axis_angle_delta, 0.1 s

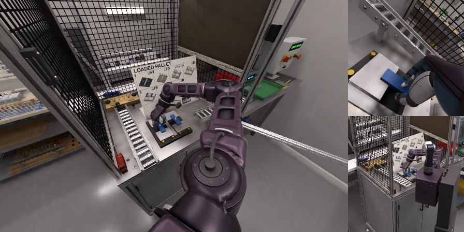R 369 -404 47, -10 2 -99, 48 87 -4, 19, tips 12 17 104, 13 61 105, 5 37 58, -8 35 51, -18 33 47. Base. Head -60 43. Camera 91 -76 515, 36 -63 -68, -87 -50 0

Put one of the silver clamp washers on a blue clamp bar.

position: 0.0 0.0 0.1; gripper: 1.9; thumb: 0.0 0.0 0.0; index: 0.0 0.0 0.0; middle: 0.0 0.0 0.3; ring: 0.0 -0.1 0.3; little: 0.0 0.0 0.0
base: 0.0 0.0 0.0
